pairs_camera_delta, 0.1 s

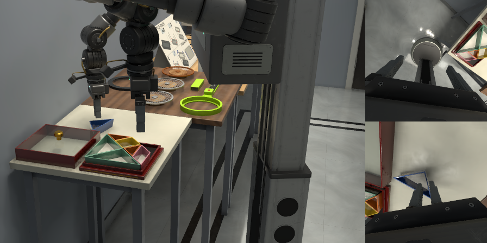R -315 -29 2002, 1 95 30, -30 -29 91, 18. L -110 -9 1388, -2 92 39, -10 -39 91, 110. Camera 821, 2 -92 -39

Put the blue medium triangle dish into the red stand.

R: position x=+0 y=+1 z=+1 rotation rx=+0.1 ry=+0.0 rz=+0.0 | L: position x=+0 y=+0 z=+0
